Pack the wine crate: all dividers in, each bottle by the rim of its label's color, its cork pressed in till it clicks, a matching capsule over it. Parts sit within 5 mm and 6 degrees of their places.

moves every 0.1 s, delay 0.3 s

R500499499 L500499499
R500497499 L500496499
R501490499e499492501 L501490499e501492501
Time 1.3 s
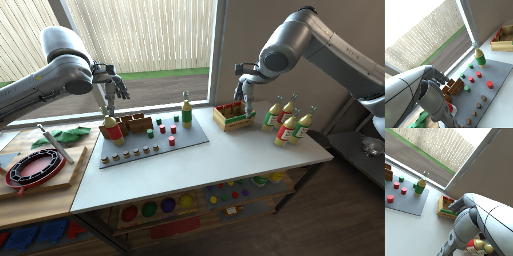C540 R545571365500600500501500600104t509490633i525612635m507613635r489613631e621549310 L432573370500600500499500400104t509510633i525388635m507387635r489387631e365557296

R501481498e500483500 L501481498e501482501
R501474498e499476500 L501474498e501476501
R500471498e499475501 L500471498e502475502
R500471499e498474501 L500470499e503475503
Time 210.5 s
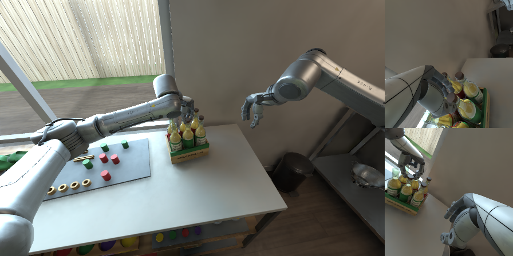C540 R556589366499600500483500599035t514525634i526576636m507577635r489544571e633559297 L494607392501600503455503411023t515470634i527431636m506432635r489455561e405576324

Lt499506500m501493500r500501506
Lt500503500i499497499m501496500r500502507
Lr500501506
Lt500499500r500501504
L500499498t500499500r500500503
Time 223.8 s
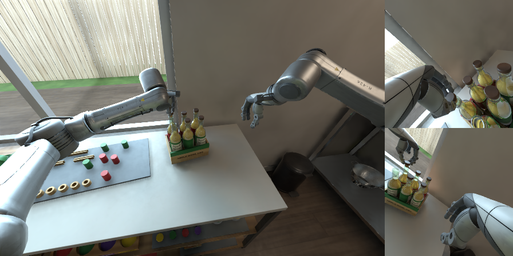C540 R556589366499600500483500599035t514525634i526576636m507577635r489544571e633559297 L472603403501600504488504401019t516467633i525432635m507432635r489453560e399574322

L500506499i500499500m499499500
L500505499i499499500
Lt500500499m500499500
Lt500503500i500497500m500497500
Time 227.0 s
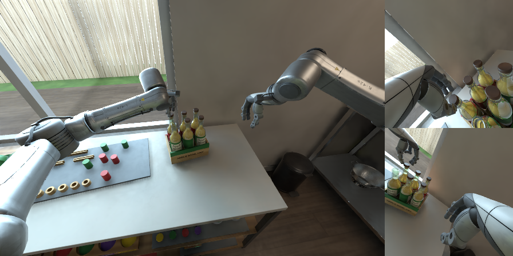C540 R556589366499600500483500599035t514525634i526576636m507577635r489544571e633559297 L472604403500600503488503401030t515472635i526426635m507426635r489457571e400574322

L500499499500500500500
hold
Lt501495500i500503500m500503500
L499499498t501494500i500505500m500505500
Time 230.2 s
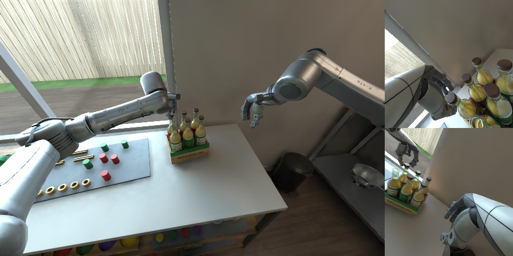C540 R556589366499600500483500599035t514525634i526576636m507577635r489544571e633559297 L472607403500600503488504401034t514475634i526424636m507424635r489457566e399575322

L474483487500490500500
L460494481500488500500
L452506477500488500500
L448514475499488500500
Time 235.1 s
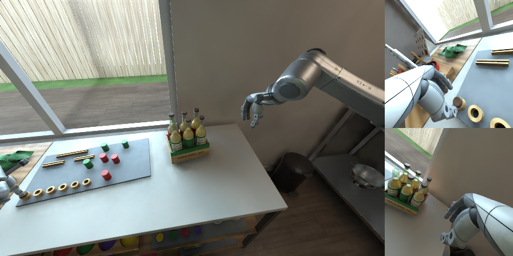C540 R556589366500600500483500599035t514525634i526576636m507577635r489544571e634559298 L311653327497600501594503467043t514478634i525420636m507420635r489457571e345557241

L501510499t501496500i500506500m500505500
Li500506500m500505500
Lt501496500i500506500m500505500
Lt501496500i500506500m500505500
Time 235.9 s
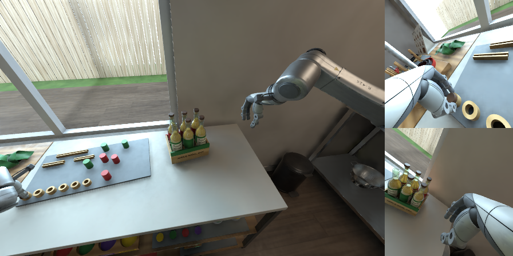C540 R557589366500600500483500599035t514525634i526576636m507577635r489544571e634559298 L312661327497600501594503467023t515470635i526432636m507431636r489457571e345565241

Lt503472490i497514495m499512495
Lt503473491i497515495m499513495r500500497
L502496498t503473490i497517494m500514494r500500497
L502488498t503471489i497518493r500500497
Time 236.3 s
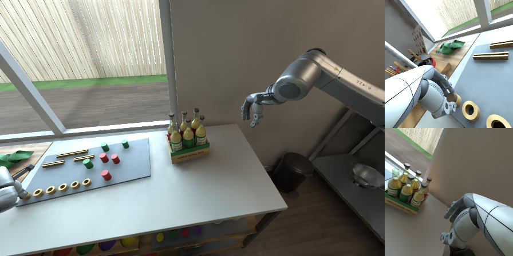C540 R557589366500600500483500599035t514525634i526576636m507577635r489544571e634559297 L312661327497600501594503467020t516468634i526432636m506432635r489457569e345565241

L503478499501501500500t503471489r500500497
L507468502501505500500t502478493i498514496m500510496r500499497
L516464505500509500500t501480493i498513496m500509496r500499497
L532468510499512500500t502478493
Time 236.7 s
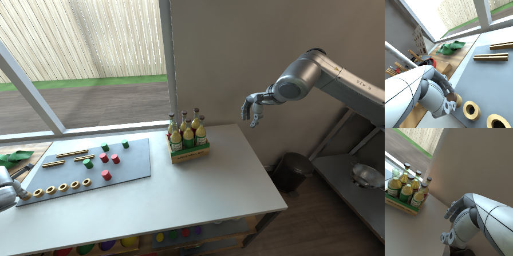C540 R557589366500600500483500599035t514525634i526576636m507577635r489544571e634559297 L312659327497600501594504467019t516467634i526432636m507433635r489457565e345564241

L545475515500514500500t502474491i497515495m499511495r500499498
L552480518500514500500t503472489i496517494m499512494e501490507
L553481518500514499500t503470488m499513494r500499499e501495508
L554480518500515499500t503470489r499498499e501499508
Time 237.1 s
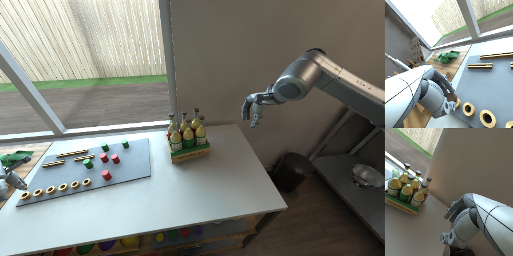C540 R557589366500600500483500599035t514525634i526576636m507577635r489544571e634559298 L321646330496600501589504454019t516468634i527432636m507433635r489456562e345552240

L553481517500515499500t503471489
L554481518500514500500t503471489
L554481518500514500500t503470489
L553481518500514499500t502474490i498516494m500511495
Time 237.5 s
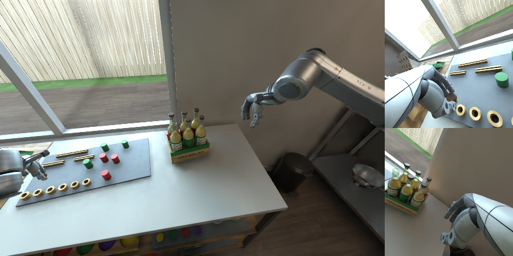C540 R556589366500600500483500599035t514525634i526576636m507577635r489544571e634559298 L342638338497600502578504437019t516468634i526432636m506433634r489454560e345548242

L553482518500514499500t502472489i497517494
L553482518500514499500t502475491i497515495m500510496
L553481518500515500500t501478493i497514496m500509497e504519524
L553481518500515500500t502475491i497515495m500510496e506519528
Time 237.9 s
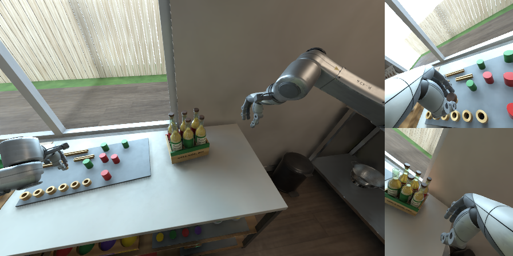C540 R556589366500600500483500599035t514525634i526576636m507577635r489544571e634559298 L364631346497600503564504423019t516468634i526433636m506433634r488453560e345552246

L553481518500514500500t501477492e508521531
L553482517500514499500t501480493i498514495m500509496e509521531
L553481518500514499500t501480493e512517536
L554481518500514499500t501479493e514517538
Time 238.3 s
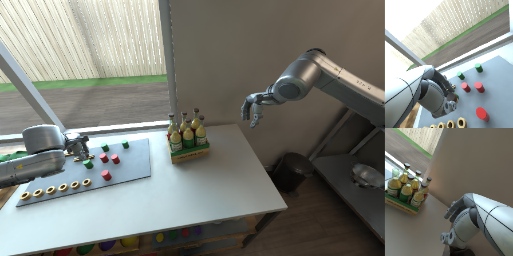C540 R556589366500600500483500599035t514525634i526576636m507577635r489544571e634559298 L383625353497600503549504413019t516468634i526432636m507433635r488453560e347560255

L553481518500514500500t501479494i497512496m499508497
L553481517500514500500t501479494
L553481518500515499500t501479493
L553481518501515499500t501477492i497513495
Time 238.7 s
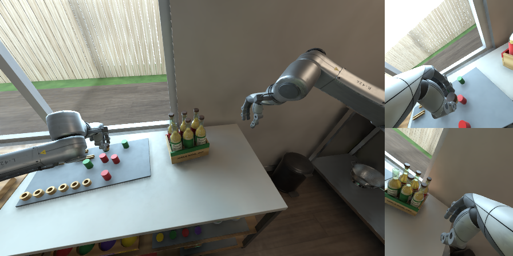C540 R556589366500600500483500599035t514525634i526576636m507577635r489544571e634559297 L407617361499600503528503404019t515468634i527433636m507433635r488453560e351567269

L552481518501514500500t501477492
L553481517500514500500t501479494
L553481517500514499500t501479494e530499540
L553481517500514499500t501478492i498514495m500509496
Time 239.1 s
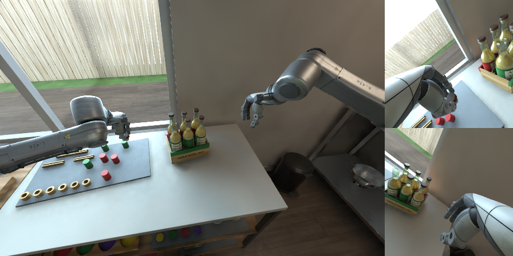C540 R556589366500600500483500599035t514525634i526576636m507577635r489544571e634559297 L429609369499600504508504400019t516468634i526432636m506433635r488453560e359572285

L552481518501514499500t502474491i498515495m500510496
L552481518501514499500t502471489i497517494m500511495
L552482518501514499500t502470489m500512495
L549485517501514500500t502470489
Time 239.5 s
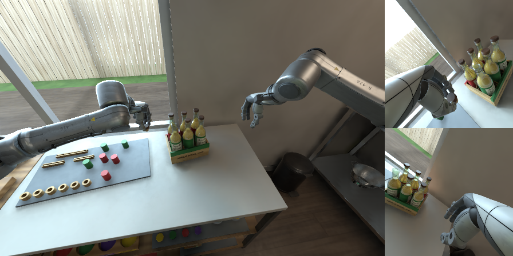C540 R556589366500600500483500599035t514525634i526576636m507577635r489544571e634559297 L451602377500600503488503401019t515468634i526432635m506433635r488453560e371572301

L545490515500514500500t502470489i497518494
L531501510500509499500t502470489
L515512504t502471489
L503512500t502471488
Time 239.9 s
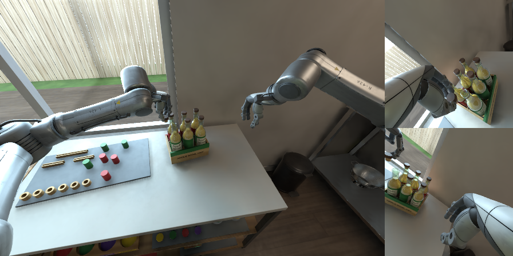C540 R556589366500600500483500599035t514525634i526576636m507577635r489544571e633559297 L469596383500600503470503405019t516468634i526432636m507433635r488453560e386570315

L499505499501500499500t501478492i497514495m500509496
Lt500480493m500508497
Lt500479493
Lt500479493i498513495
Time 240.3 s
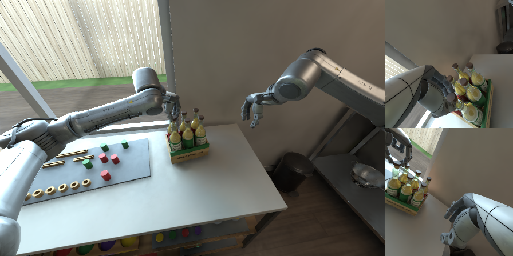C540 R556589366499600500483500599035t514525634i526576636m507577635r489544571e633559297 L478599386501600503463503407019t516468634i526432636m507433635r488453560e393572319

Lt500479493
L498499499t500479493
L497499499t500479494i497513496
Lt500479494
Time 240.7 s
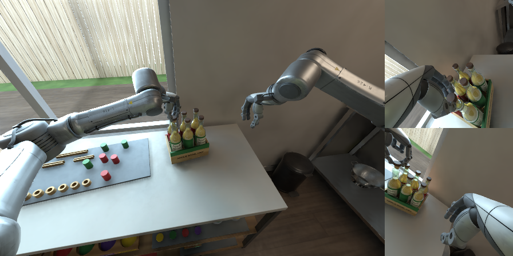C540 R556589366499600500483500599035t514525634i526576636m507577635r489544571e633559297 L478599386501600503463503407019t516468634i526433636m507433635r488453560e392573319

Lt500479493
Lt500479493
Lt500479493
L499501498t500479493
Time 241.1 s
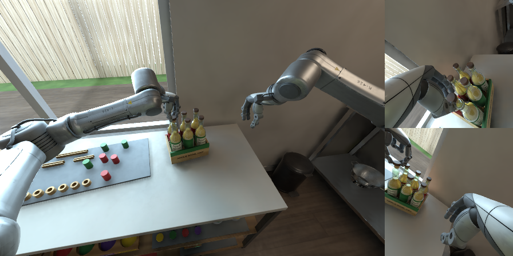C540 R556589366499600500483500599035t514525634i526576636m507577635r489544571e634559297 L478599387501600503463503407020t515468634i526433636m507433635r488453560e392573319

L498504498t500479493
L498505498t500479493
Lt500479493
L500501499t500479493
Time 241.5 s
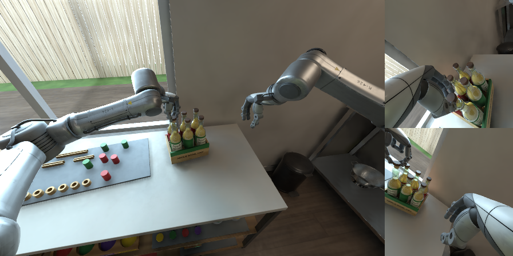C540 R556589366499600500483500599035t514525634i526576636m507577635r489544571e633559297 L478599386501600503463503407019t515468634i526432636m507433635r488453560e392573318

L500503499t500479493
L499505499t500479493e500500500
L499505499t500479493
L499503499t500479493
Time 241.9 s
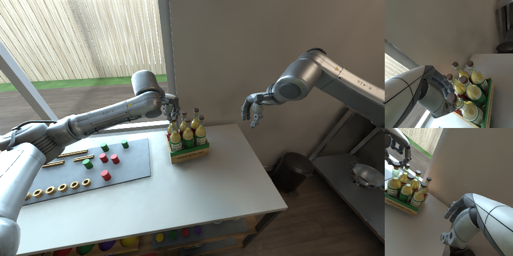C540 R556589366499600500483500599035t514525634i526576636m507577635r489544571e634559297 L477601386501600503463503407019t515468634i526432636m507433635r488453560e392574318

Lt500479493
Lt500479493
Lt500479493
Lt500479493
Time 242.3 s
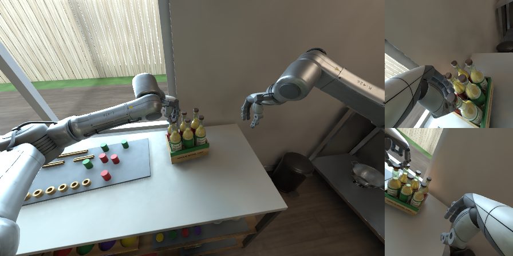C540 R556589366499600500483500599035t514525634i526576636m507577635r489544571e634559297 L477603386501600503463503407019t515468634i526432636m507433635r488453560e391574318

L499501499t500489497i499507498m500504498
L499503499t500499500i500501500m500501500
L500506498t500501500i500499500m500499500
L500506498
L499505499t500500499i500499500m500499500
L499502499t500501500i500499500m500499500
Lt499504500i499495500m500494500
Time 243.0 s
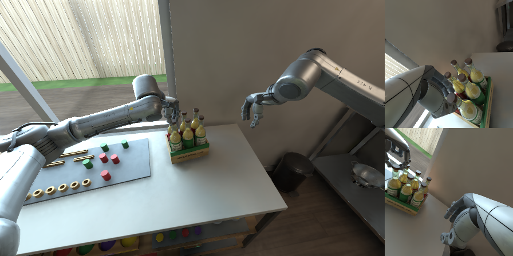C540 R556589366499600500483500599035t514525634i526576636m507577635r489544571e633559297 L477605386501600503463503407022t515470634i527432636m507432635r488453560e391575317

Lt499504500i499494499r500502505
Lt500502500i499496500m500496500r500501505
Lt500499500i500499500r501501506
Lr501501506
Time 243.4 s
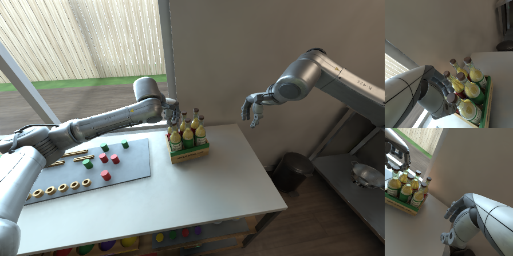C540 R556589366499600500483500599035t514525634i526576636m507577635r489544571e634559297 L477606386501600503463503407026t515472634i527429636m507430635r488453560e391576317

hold
Lr500501504
Lr500501502
hold
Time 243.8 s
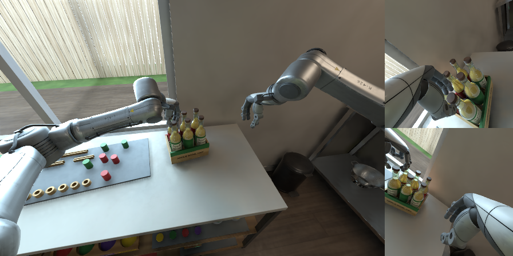C540 R556589366499600500483500599035t514525634i526576636m507577635r489544571e634559297 L477606386501600503463503407032t515473634i526425636m507426635r489455567e391576317

hold
L500489499
L500481498
L500481497
L499489495
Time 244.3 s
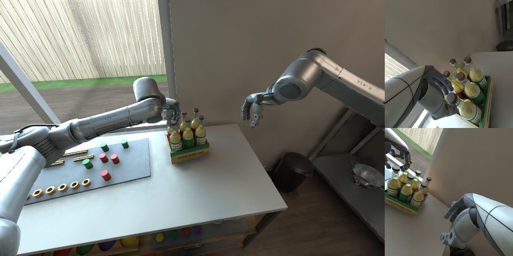C540 R556589366499600500483500599035t514525634i526576636m507577635r489544571e634559297 L477606386501600503463503407031t515473634i526425636m507426635r489457571e391576317

L496496488
L493501483
L493507487
L497512494
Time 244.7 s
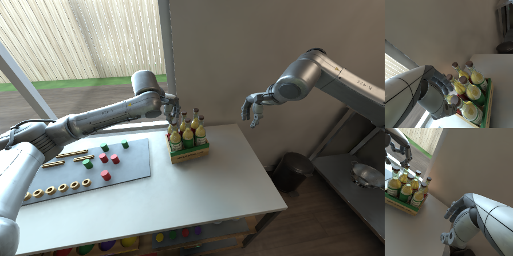C540 R556589366499600500483500599035t514525634i526576636m507577635r489544571e633559297 L477600386501600503463504407031t515473634i526425636m507426635r489457571e391573318

L500516498
L500517500
L499516499
L499512498
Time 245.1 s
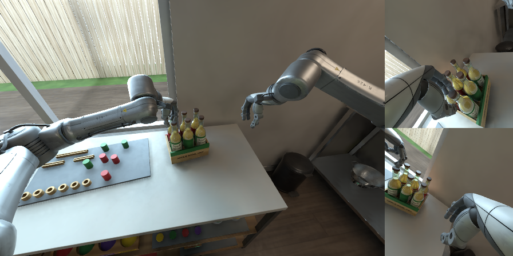C540 R556589366499600500483500599035t514525634i526576636m507577635r489544571e634559297 L476603381501600503463504407031t515473634i526425636m507426635r489457571e388575316

L499502499i500498501
L499492500m500498502
L500487502m500498502
L502485504m500499500
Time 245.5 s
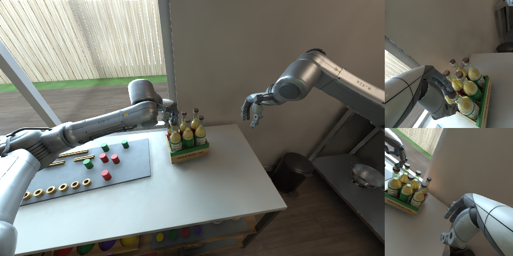C540 R556589366499600500483500599035t514525634i526576636m507577635r489544571e633559298 L476604383502600506463506407030t515473634i526427635m507427634r489457571e388577316

L504492508m500501499
L505499511m500501499
L504507509i500501500
L501513504
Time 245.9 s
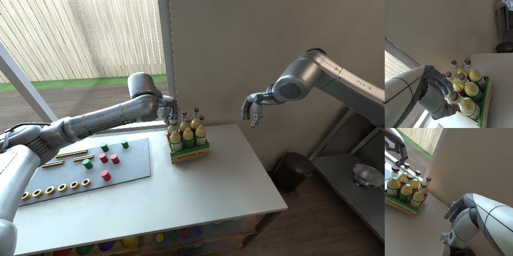C540 R556589366499600500483500599035t514525634i526576636m507577635r489544571e634559297 L476601382502600503463504407032t515473634i526425636m507425636r489457571e389573316

L499515499
L499513498
L499507498e500502499
L499503499
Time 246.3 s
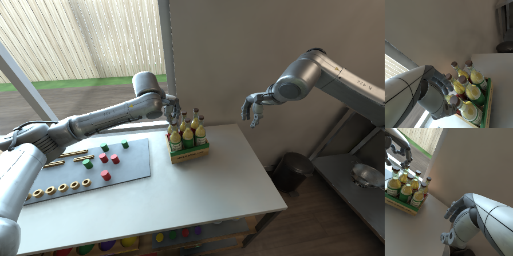C540 R556589366499600500483500599035t514525634i526576636m507577635r489544571e633559297 L478602386501600503463503407031t515473634i526426636m507426635r489457571e392575318

hold
hold
Lt500498500i500503500m500502500
Lt501495500i500506500m500505500
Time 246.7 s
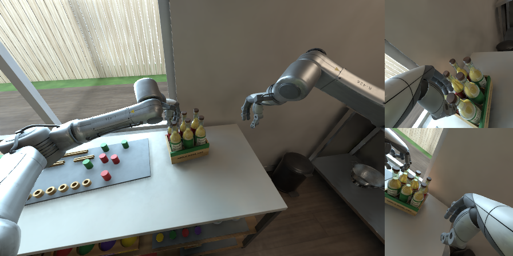C540 R556589366499600500483500599035t514525634i526576636m507577635r489544571e634559297 L478607386501600503463503407031t515473634i526426636m507426635r489457571e392576317

Li500506500m500505500
Lt500499500i500506500m500505500
Lt500501500i500501500m500505500
Lt500499500i500503499m500501500
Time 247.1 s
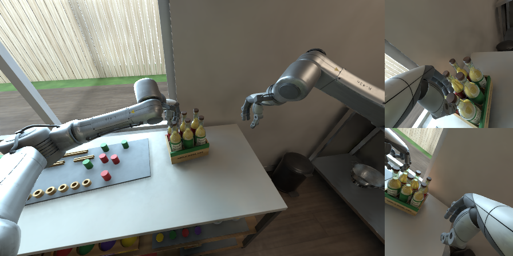C540 R556589366499600500483500599035t514525634i526576636m507577635r489544571e634559297 L478607386501600503463503407025t515470634i526430636m507429635r489457571e392576317

Lt501486497i499507498m500504498r500500499
Lt503476493i498511496m499508496r500500497
Lt502476492i498512496m499509495
Lt502477493i498513496m499510496r500500497
Lt502478493r500500497
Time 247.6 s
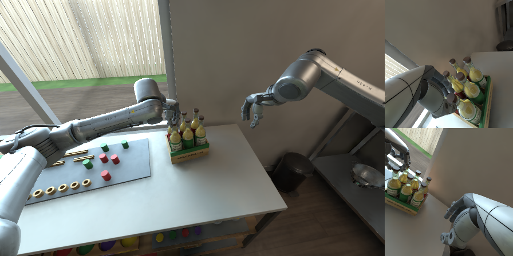C540 R556589366499600500483500599035t514525634i526576636m507577635r489544571e633559297 L478607386501600503463503407021t515469634i526432636m507432635r489457571e391576317

L500497499t502478493m500509497r500500497
L500496499t502478493r500500497
Lt502478493r500499497
Lt502475491i497515495m500510496r500499497
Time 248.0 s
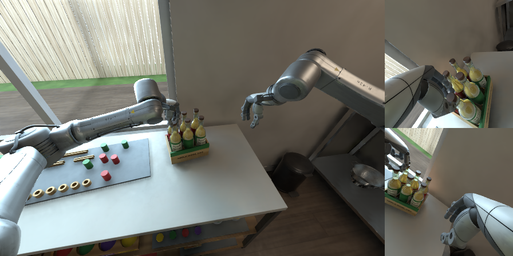C540 R556589366499600500483500599035t514525634i526576636m507577635r489544571e634559297 L478607386501600503463503407019t515468634i527433636m506433635r489457567e392577317

Lt503472489i497516494m500511495r500499497
Lt503469488i496518494m500513494
Lt502476492i497514496m500510496r500499499
L499498498t500492498i499505499m500503499r500500501
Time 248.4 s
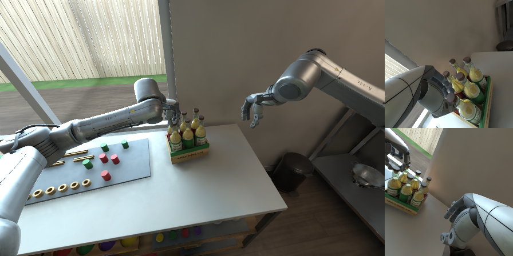C540 R556589366499600500483500599035t514525634i526576636m507577635r489544571e634559297 L478607386501600503463503407019t515468634i527433636m506434635r489456563e392576317

L499499498t500501500i501500500m499500500
Li500499500m500499500
Lt500501500
L500500499i499499500m500499500
Lt500502499i500497499m500497499
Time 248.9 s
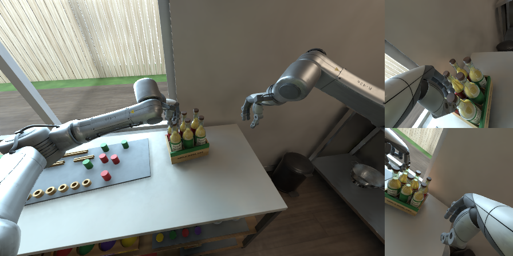C540 R556589366499600500483500599035t514525634i526576636m507577635r489544571e634559297 L478607386501600503463504407021t515469634i527432636m506433635r489455562e391576317

Lt499506500i499491499m500492500r500501503
Lt499506500i499493499m500492500r500501506
Lt500503500i499496500m500496500r500501506
L499494499t500501500m500499500r500500505
L499485499t500503500i500497500m501496500r500500503
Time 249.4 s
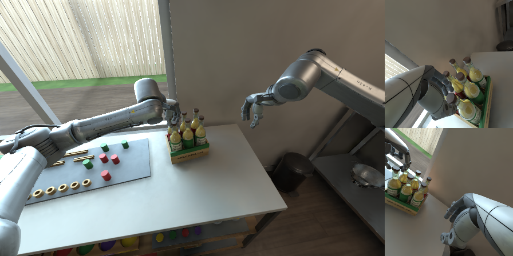C540 R556589366499600500483500599035t514525634i526576636m507577635r489544571e634559297 L478607386501600503463503407032t515474634i526425636m506426635r489456564e392577317

L493474500500498500500t499505500i500494500m501494500r500500502
L484468502500496500500i500495500
L471477505500495500500
L458500508499495501500
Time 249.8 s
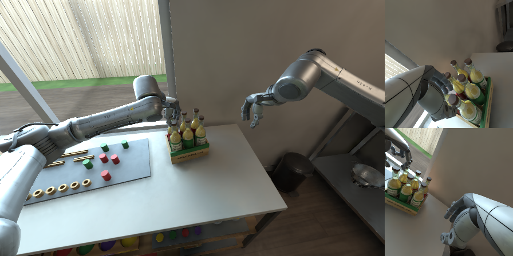C540 R556589366499600500483500599035t514525634i526576636m507577635r489544571e634559297 L478603386501600503463503407040t514477634i526422636m507422635r489456570e392575318

L451519510499495500500
L449527510499495500500
L450528510500495500500
L451527510500496501500e480505481
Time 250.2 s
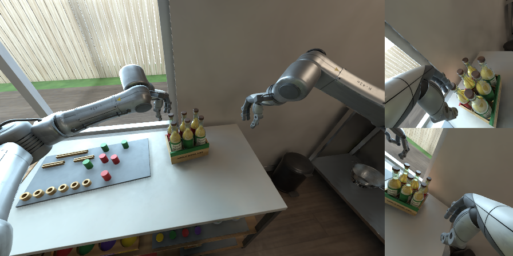C540 R556589366499600500483500599035t514525634i526576636m507577635r489544571e633559297 L464598389500600502469502405047t513481634i526418636m507418635r489457571e386570315

L452527509500496501500
L451528509500495500500
L452528509500495500500
L451528510500496500500
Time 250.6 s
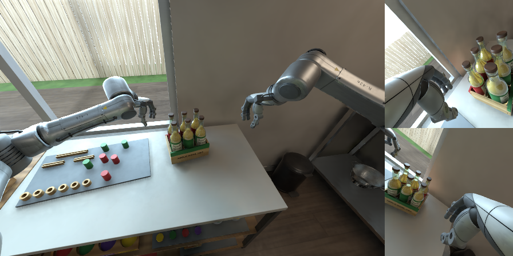C540 R556589366499600500483500599035t514525634i526576636m507577635r489544571e634559297 L444610394500600502475502403047t513481634i526418636m507418635r489457571e377574306

L452527510500496500500
L451527510500495500500
L453528509500495501500
L454531509500496501500
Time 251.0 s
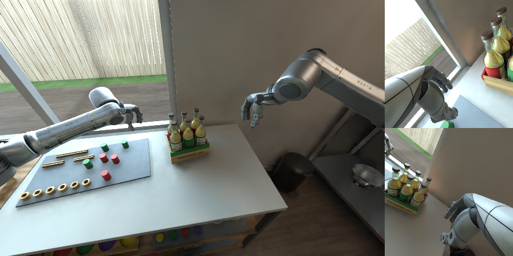C540 R556589366499600500483500599035t514525634i526576636m507577635r489544571e634559297 L427620398500600501481501402047t513481634i526418636m507418635r489457571e371576299

L460534508500496501500
L469540506
L481539503501498500500e507516500
L491532501
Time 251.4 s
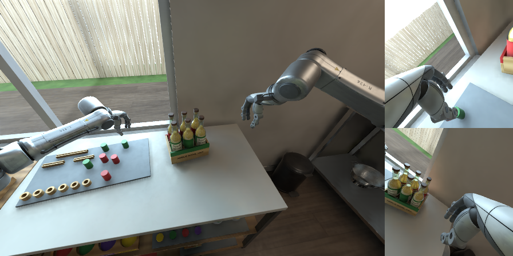C540 R556589366499600500483500599035t514525634i526576636m507577635r489544571e634559297 L407632402500600500487500401047t513481634i526418636m507418635r489457571e368580295

L498518500
L501508498500500501500
hold
hold
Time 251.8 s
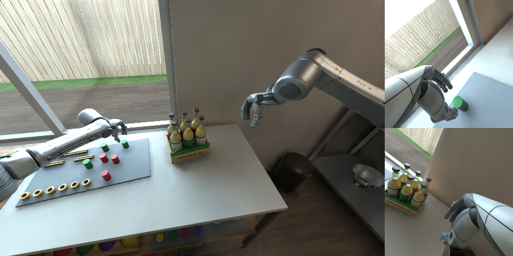C540 R556589366500600500483500599035t514525634i526576636m507577635r489544571e634559297 L398649404501600500490500401047t513481634i526418636m507418635r489457571e370585294

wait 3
L502498499
hold
hold
L500499499
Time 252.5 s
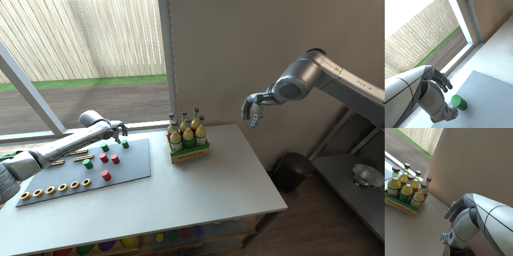C540 R556589366500600500483500599035t514525634i526576636m507577635r489544571e634559297 L398650404500600500490500401047t513481634i526418636m507418635r489457571e371586294

hold
L500500499t501497500i500502500m500502500
L501505499t501494500i500505500m500505500
L501510499t501494500i500505500
L500515499t501496500i500506500m500505500
L500516499t501496500i500506500m500505500
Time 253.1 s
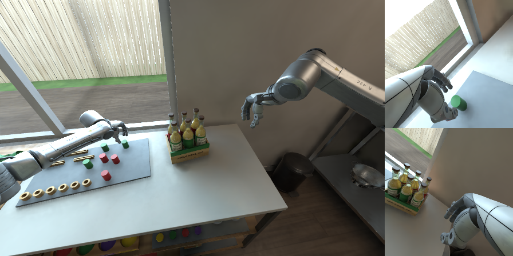C540 R556589366500600500483500599035t514525634i526576636m507577635r489544571e634559297 L398650404500600500490500401046t514480634i526418636m507418635r489457571e371586294

L500515499i500506500m500505500
L501512499t501497500i500506500m500505500
L501507498t500501500i500506500m500505500
L500502498t500498500i500502500m500501500
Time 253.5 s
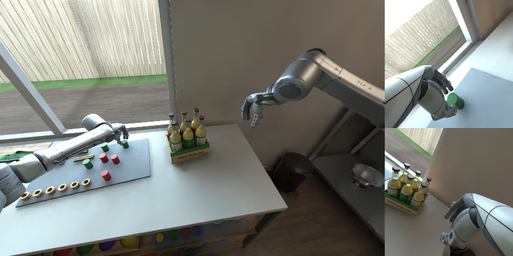C540 R556589366500600500483500599035t514525634i526576636m507577635r489544571e634559297 L398656404500600500490500401033t515474634i526426636m507425635r489457571e372589294

Lt501492498i499503499m500502499r500500499
Lt501485497i499504498m499504498r500500497
Lt501484496i499506498m499505498
Lt501485497i499508498m500507498r500500497
